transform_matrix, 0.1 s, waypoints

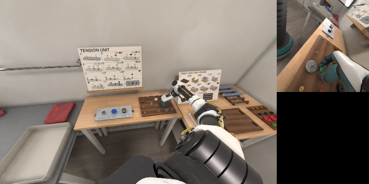R 353 -568 827, 0 0 -100, 57 82 0, 12, tips 16 33 124, 24 60 126, 6 59 125, -10 40 66, -21 39 60. Base. Head -37 41. Camera 68 -57 1483, 59 -45 -67, -60 -80 1
matrix: -0.818 0.575 0.001 0.353 0.575 0.818 0.003 -0.568 0.001 0.003 -1.000 0.827; gripper: 0.012; thumb: 0.016 0.033 0.124; index: 0.024 0.060 0.126; middle: 0.006 0.059 0.125; ring: -0.010 0.040 0.066; little: -0.021 0.039 0.060
base: 0.000 0.000 0.000
head: -0.642 0.719

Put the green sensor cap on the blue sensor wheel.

matrix: -0.814 0.580 0.001 0.353 0.580 0.814 0.000 -0.569 -0.001 0.000 -1.000 0.827; gripper: 0.000; thumb: 0.016 0.035 0.124; index: 0.024 0.056 0.125; middle: 0.006 0.057 0.125; little: -0.022 0.039 0.060
base: 0.000 0.000 0.001
head: -0.638 0.720
